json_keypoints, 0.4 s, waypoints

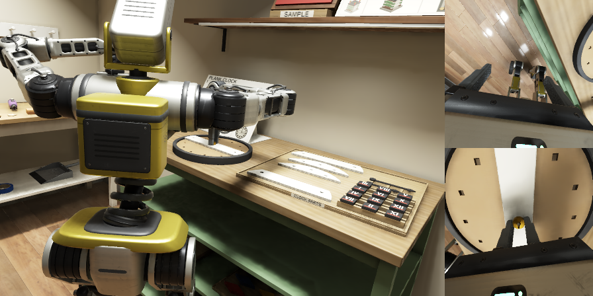R 480 -188 43, 0 0 -100, 85 -53 0, 23. L 360 162 171, 0 0 -100, 0 -100 0, 110. Base. Camera -744 -204 388, 96 -2 -29, 1 -100 8
{"right": {"points": [480.7, -187.9, 162.7, 462.2, -176.1, 42.8, 498.7, -198.9, 42.6]}, "left": {"points": [359.9, 162.5, 291.2, 360.1, 97.4, 171.2, 359.8, 227.4, 171.1]}, "base": [0.0, 0.0, 0.000]}

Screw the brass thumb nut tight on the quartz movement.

{"right": {"points": [480.9, -187.8, 162.7, 465.9, -175.4, 42.8, 495.1, -199.5, 42.6]}, "left": {"points": [359.9, 162.5, 291.1, 360.1, 97.4, 171.2, 359.8, 227.4, 171.1]}}
